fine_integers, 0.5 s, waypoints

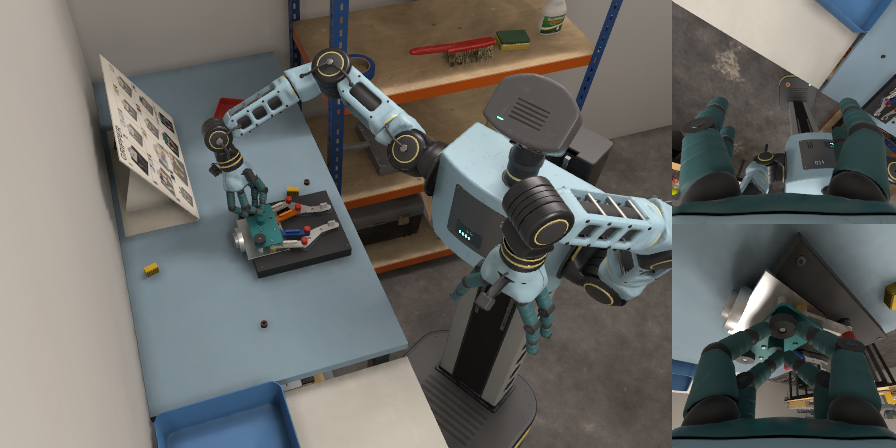R 273 -546 95, -7 42 -91, -99 -17 0, 22, tips 19 -20 130, 19 18 130, -19 5 130, -19 -5 131. L 411 167 533, 0 0 -100, 0 -100 0, 112, tips 19 66 131, 19 -66 131, -19 -66 131, -19 66 131. Base. Camera 996 350 1375, -49 -43 -76, -67 74 2
27272,-54577,9476,-21574,18150,4764,2176,1882,-2029,12987,1857,1767,13017,-1857,468,12978,-1857,-472,13068,41119,16722,53251,31413,22,-20,11170,1857,6609,13105,1857,-6609,13104,-1857,-6608,13104,-1857,6613,13102,0,0,0

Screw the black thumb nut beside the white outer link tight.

27742,-54386,8880,-18079,21181,4062,699,1866,16,12138,1857,-1335,11364,-1857,-2506,10892,-1857,2726,10819,41149,16667,53252,31430,22,-24,11170,1857,6609,13105,1857,-6609,13104,-1857,-6608,13104,-1857,6613,13102,4,-8,0
